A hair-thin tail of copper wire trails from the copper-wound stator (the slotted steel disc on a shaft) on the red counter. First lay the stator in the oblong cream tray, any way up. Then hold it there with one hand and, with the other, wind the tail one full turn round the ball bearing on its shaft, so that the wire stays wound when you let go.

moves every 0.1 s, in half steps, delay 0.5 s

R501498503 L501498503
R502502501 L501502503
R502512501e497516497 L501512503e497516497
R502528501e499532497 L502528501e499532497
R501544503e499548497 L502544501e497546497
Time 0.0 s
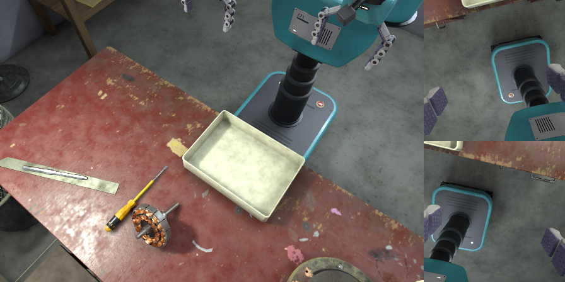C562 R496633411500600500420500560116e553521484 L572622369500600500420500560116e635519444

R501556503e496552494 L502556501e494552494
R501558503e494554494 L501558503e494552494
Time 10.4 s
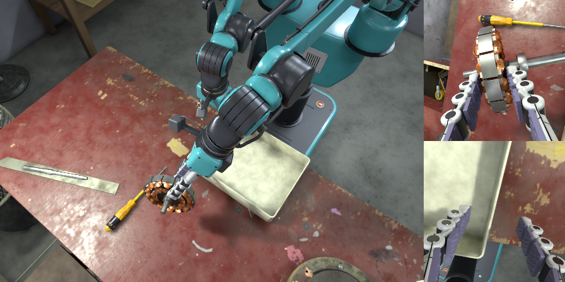C562 R500682367500600500418500558060e541568450 L483652303451586484516527595031e588587393

R448450571499470502500 L560500541535470510500
R462460555499476502500 L560500541535470508500
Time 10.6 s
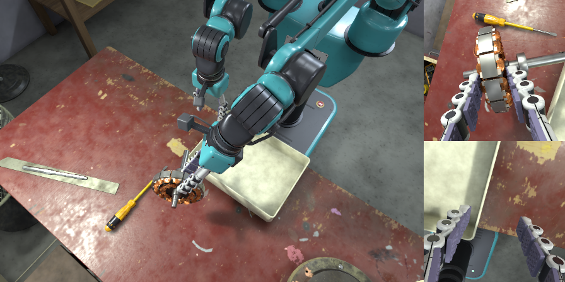C562 R497677371500600500415500552060e541566453 L486652306450586488509519598031e589584394

R478474533 L561500540535470508500
R490488516502494501500 L561500540535472508500
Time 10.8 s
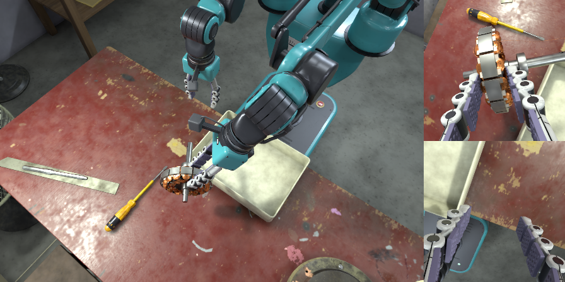C562 R491671378500600500409500542060e541562459 L491652309449586492500509600031e593580395

L561500540535472510500
L561500540535470510500
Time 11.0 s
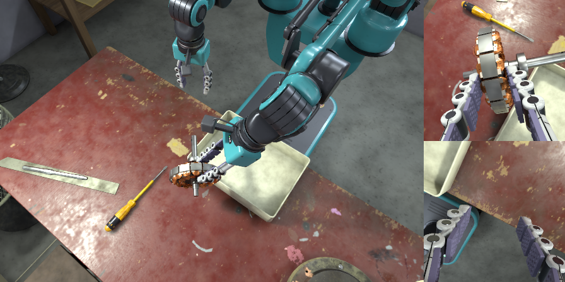C562 R485666386500600500405501531060e541560465 L496653313447585497490498599031e596577396

L560500541535470510500
L560500541535470510500
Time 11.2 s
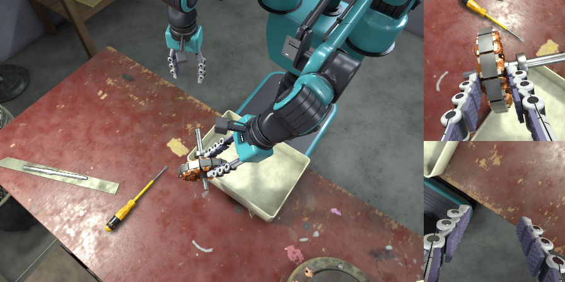C562 R481662391500600499403500523060e541558469 L501654316445584501481487597031e600573398

L560500541535472510500
L561500540535472510500
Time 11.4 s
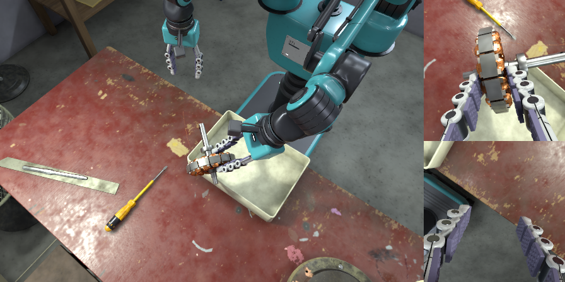C562 R480661393500600500402500520060e541558469 L508655320443582506471473592031e604570400

L559500539535470510500
L558502541537470510500
